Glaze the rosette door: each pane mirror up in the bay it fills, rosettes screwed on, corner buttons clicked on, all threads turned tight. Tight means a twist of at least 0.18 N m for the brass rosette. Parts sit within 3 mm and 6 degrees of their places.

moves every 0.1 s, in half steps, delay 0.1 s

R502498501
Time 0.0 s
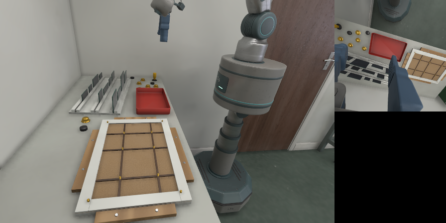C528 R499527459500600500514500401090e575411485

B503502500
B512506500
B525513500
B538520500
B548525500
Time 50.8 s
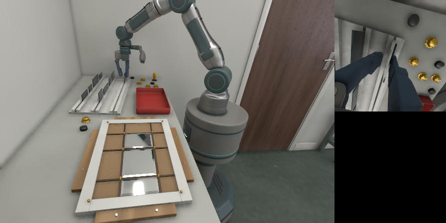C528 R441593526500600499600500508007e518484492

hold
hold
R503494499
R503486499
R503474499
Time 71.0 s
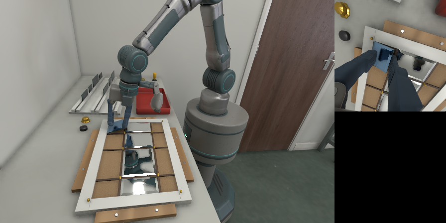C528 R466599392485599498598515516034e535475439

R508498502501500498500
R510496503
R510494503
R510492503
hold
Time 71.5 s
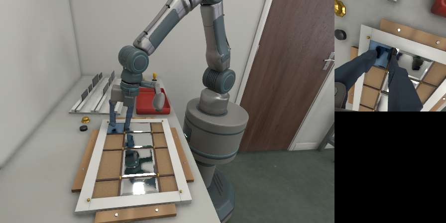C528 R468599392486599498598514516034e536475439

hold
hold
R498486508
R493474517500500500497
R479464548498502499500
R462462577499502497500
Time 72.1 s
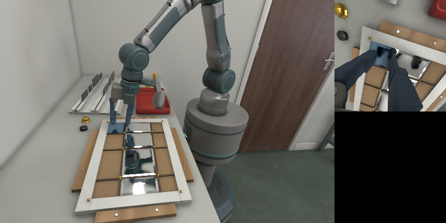C528 R467596394486599498598514516034e538473442

R447458606500502496494
R441458616503502495496
R440462622503504495500
R439466624503506495500
R439472624501506494500
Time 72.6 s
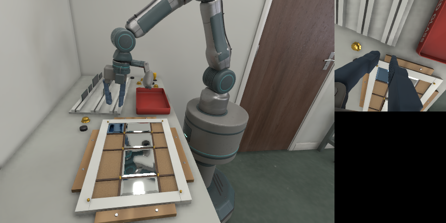C528 R455587418490599498598510514027e536472451

R438476626501504494500
R438482626504504493500
R437486628504506493500
R436494627503506495500
R438498626503504495500
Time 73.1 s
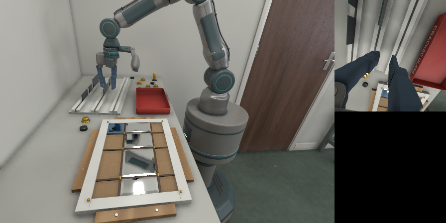C528 R439582452497600499600503509027e525476463

R444504615
R450510600504502497500
R466518566
R485524533
R496518507
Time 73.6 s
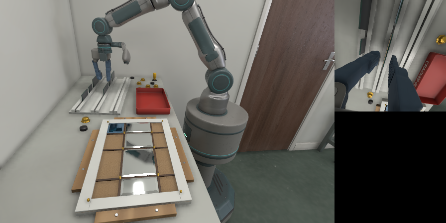C528 R427585476500600499600500508027e514483471

hold
hold
hold
hold
hold
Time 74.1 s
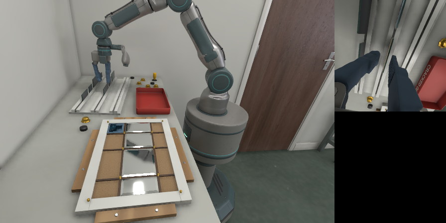C528 R426587476500600500600500508027e514483471

R502498496
hold
hold
R503496499
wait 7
R501510498500500500497
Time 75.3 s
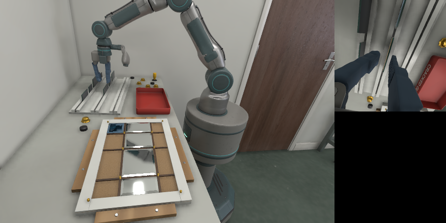C528 R426586476500600500600500508027e514483471

R499524497500500500494
R496538498
R496544498
R498542499
R501532498
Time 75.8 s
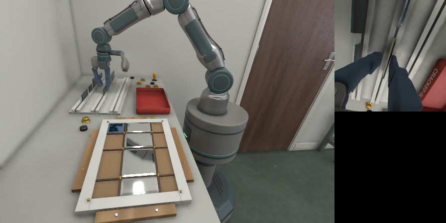C528 R425596476500600500600500508021e510486471

R501516498
R501508498500500500479
hold
hold
hold
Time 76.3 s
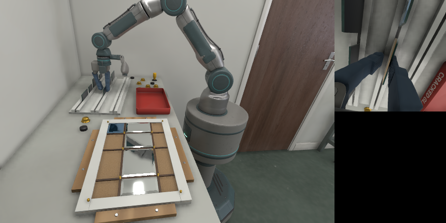C528 R425599476500600500600500508004e508487471

hold
hold
R502496501
R503486499
R503474499
R503462499
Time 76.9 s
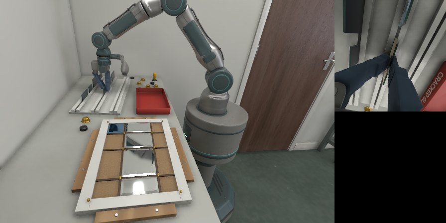C528 R425596476500600500600500508004e509486471

R503458499
R503454499
R504454497
R508460489
R518470476499500502500
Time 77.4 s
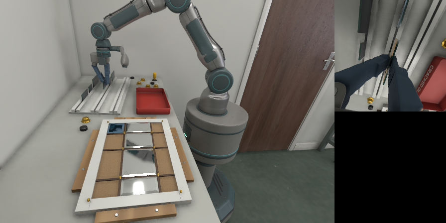C528 R426586475500600500600500508004e513483470

R536482447
R552494421500498504500
R566500399500498504500
R574502390500498504500
R576500384498498504500
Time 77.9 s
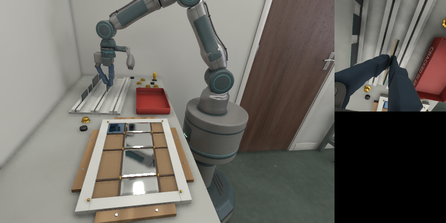C528 R436585458497600500600503508004e522478465

R576502384497498505500
R576502384496498507500
R576502384496498507500
R574502385498496508500
R574502385498496508500
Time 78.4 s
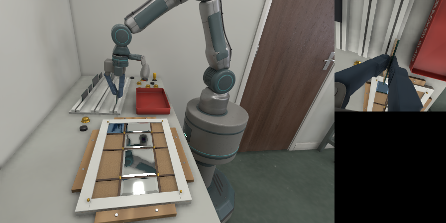C528 R456586427490599500599510510004e539471454

R576502386498496508500
R576502384496496507500
R576502384496496507500
R574502385496496507500
R574500385496496507500
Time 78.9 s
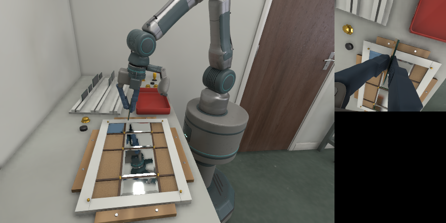C528 R475587398482598499598518513004e548469447

R576500386496498507500
R576500384497498505500
R576502384497498505500
R574502385497498505500
R573502387497498505500
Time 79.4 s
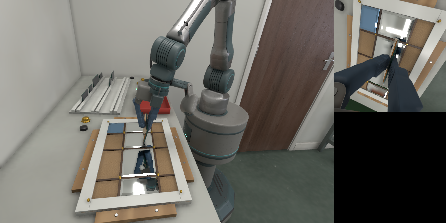C528 R493588369476597497596524514004e552471436

R565508401
R553514419497498501500
R533522452497498501500
R514526478
R505518496
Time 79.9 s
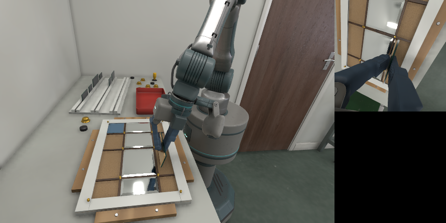C528 R504593352474597496595526515004e553475425

hold
R501496503
hold
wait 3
R500498504
hold
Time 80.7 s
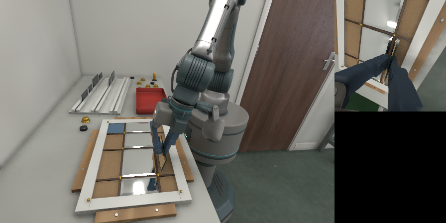C528 R504594352475597496595526515004e553475424

hold
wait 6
R502504505504500502500
R499512506508500502500
R500516504
R502512501
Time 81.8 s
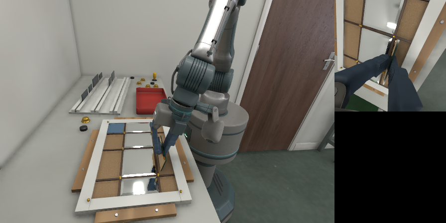C528 R503596352474597499595526516004e552477422

R503504499500500500500
R502500496
R503498495
hold
R503498499496500500500
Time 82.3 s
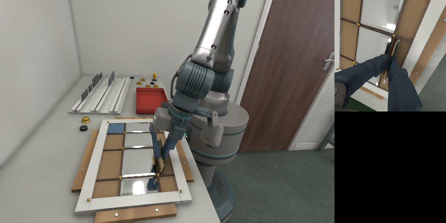C528 R503598351474597500595526516004e552477421

R502500501491500500500
R502500501
R501500503496500500516
hold
hold
